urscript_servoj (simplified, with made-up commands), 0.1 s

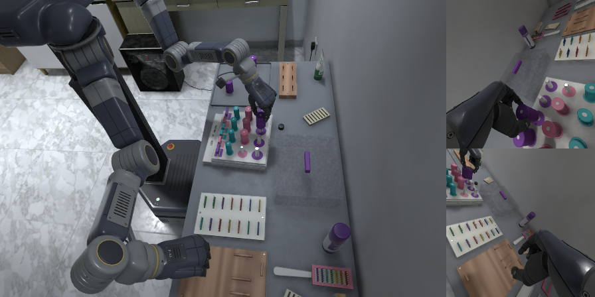R joints 61 60 15 54 26 -112 -83, 372 -632 247, 0 0 -100, 92 40 0, 17, tips 15 24 124, 15 69 126, 6 44 74, -10 40 66, -21 39 60. L joints -42 33 11 75 0 -71 -10, 511 -117 136, 1 0 -100, -77 64 0, 17, tips 15 -24 124, 15 -67 126, 6 -45 63, -10 -42 56, -22 -42 51. Torso joints 635. Base. Camera 529 -756 881, -15 55 -82, 99 9 -12
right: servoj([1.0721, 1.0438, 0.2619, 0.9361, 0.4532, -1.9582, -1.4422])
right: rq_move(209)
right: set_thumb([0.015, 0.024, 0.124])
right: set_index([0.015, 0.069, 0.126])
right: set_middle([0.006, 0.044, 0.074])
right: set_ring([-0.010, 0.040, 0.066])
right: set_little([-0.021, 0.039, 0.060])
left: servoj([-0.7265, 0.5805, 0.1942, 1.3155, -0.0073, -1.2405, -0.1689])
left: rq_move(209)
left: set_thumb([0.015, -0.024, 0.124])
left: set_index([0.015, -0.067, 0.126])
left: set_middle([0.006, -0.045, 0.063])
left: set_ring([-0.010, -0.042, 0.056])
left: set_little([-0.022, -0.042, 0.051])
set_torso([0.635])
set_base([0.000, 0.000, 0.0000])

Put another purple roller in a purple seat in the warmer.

right: set_middle([0.006, 0.044, 0.073])
left: servoj([-0.7249, 0.5574, 0.1929, 1.2769, -0.0022, -1.1812, -0.1698])
left: rq_move(250)
left: set_thumb([0.017, -0.041, 0.120])
left: set_index([0.018, -0.050, 0.121])
left: set_middle([0.006, -0.044, 0.064])
left: set_ring([-0.010, -0.042, 0.057])
left: set_little([-0.021, -0.041, 0.051])
set_base([0.000, 0.000, -0.0001])
